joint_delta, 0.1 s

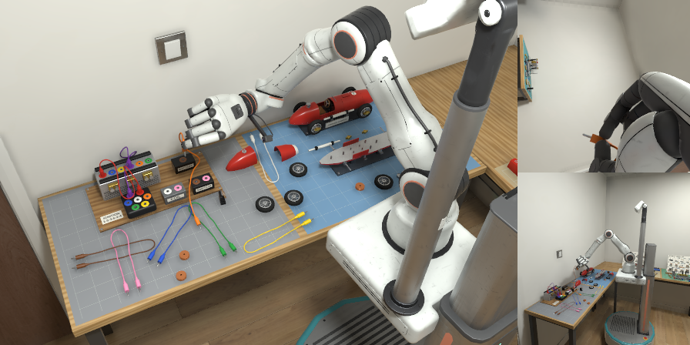R joints -11 38 106 -48 -115 25, 545 385 289, 30 90 -32, -69 44 58, 0, tips 25 53 154, 26 78 157, 9 64 89, -15 61 79, -31 59 72. Torso joints 579. Base. Camera -434 764 1269, 58 -36 -73, -54 -84 -1

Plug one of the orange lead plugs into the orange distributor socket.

R471487589621570372501t501510496i501491495m500500500r500500500l501500500 B500500500
